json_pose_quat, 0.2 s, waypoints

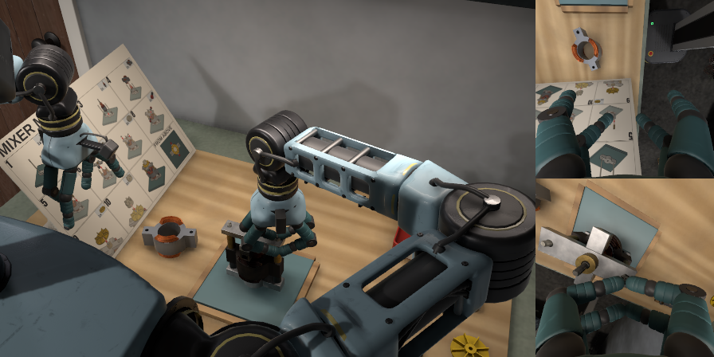R 435 -132 145, 0 0 -100, 41 -91 0, 1, tips 19 -8 109, 19 9 108, -19 6 108, -19 -6 108. L 392 194 211, 0 -1 -100, -100 6 0, 112, tips 19 64 132, 19 -71 129, -19 -24 131, -19 24 131. Base. Camera -116 -324 780, 72 27 -64, 34 -94 -1
{"right": {"position": [0.435, -0.132, 0.145], "rotation": [0.001, -0.978, -0.210, -0.001], "gripper": 0.001, "thumb": [0.019, -0.008, 0.109], "index": [0.019, 0.009, 0.108], "middle": [-0.019, 0.006, 0.108], "ring": [-0.019, -0.006, 0.108]}, "left": {"position": [0.392, 0.194, 0.211], "rotation": [0.004, 0.687, -0.727, 0.003], "gripper": 0.112, "thumb": [0.019, 0.064, 0.132], "index": [0.019, -0.071, 0.129], "middle": [-0.019, -0.024, 0.131], "ring": [-0.019, 0.024, 0.131]}, "base": [0.000, 0.000, 0.000]}

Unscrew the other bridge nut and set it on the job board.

{"right": {"position": [0.450, -0.144, 0.145], "rotation": [0.002, -0.767, -0.642, 0.000], "gripper": 0.000, "thumb": [0.019, -0.006, 0.107], "index": [0.019, 0.003, 0.106], "middle": [-0.019, 0.002, 0.106], "ring": [-0.019, -0.002, 0.106]}, "left": {"rotation": [0.004, 0.687, -0.727, 0.002], "thumb": [0.019, 0.064, 0.131], "middle": [-0.019, -0.024, 0.132]}}
